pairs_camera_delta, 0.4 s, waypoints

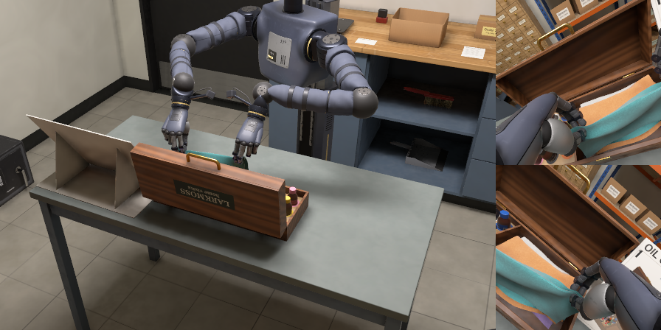R -216 -49 1762, 7 86 51, -29 50 -81, 2, tips 17 41 123, 23 59 125, 6 57 124, -10 43 56, -22 42 51. L -26 -23 1717, -17 81 56, 28 -50 82, 1, tips 17 -42 122, 23 -59 125, 6 -58 124, -10 -43 56, -22 -42 51. Base. Camera 1885, -1 -83 -56

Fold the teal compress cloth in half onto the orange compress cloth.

R: position x=+0 y=-3 z=+0 grip=-2 thumb thumb_x=+0 thumb_y=+15 thumb_z=-6 index index_x=-2 index_y=-9 index_z=-3 middle middle_x=+0 middle_y=-7 middle_z=-3 ring ring_x=+0 ring_y=+0 ring_z=+0 little little_x=+0 little_y=+0 little_z=+0 | L: position x=+0 y=-2 z=-1 grip=-1 thumb thumb_x=+1 thumb_y=-12 thumb_z=-5 index index_x=-1 index_y=+8 index_z=-3 middle middle_x=-1 middle_y=+6 middle_z=-3 ring ring_x=+0 ring_y=+0 ring_z=+0 little little_x=+0 little_y=+0 little_z=+0 | base forward=+0 left=+0 turn_left=+0.0
